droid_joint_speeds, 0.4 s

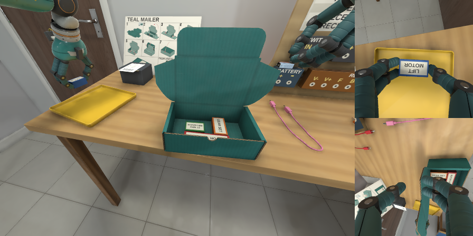R joints 67 60 -46 97 85 -73 -133, 546 -175 207, 29 38 -88, -96 5 -29, 28, tips 0 -23 146, 12 22 146, -12 22 146. L joints 69 61 -65 68 -118 84 11, 566 465 87, 9 38 -92, 97 -24 0, 46, tips 0 32 145, 12 -32 146, -12 -32 146. Torso joints 483. Base. Head 12 38. Camera 192 18 271, 77 16 -62, 21 -98 0

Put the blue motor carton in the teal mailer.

[0.00, 0.00, 0.00, 0.00, 0.00, 0.00, 0.00, 0.78, 0.000, 0.000, 0.000, 0.000, 0.000, 0.000, 0.000, 0.000, 0.000, -0.01, 0.14, -0.01, 1.04, -0.06, 0.17, 0.19, 0.75, 0.000, 0.000, 0.000, 0.000, 0.000, 0.000, 0.000, 0.000, 0.000, 0.000, 0.000, 0.000, 0.000, 0.00, 0.00]
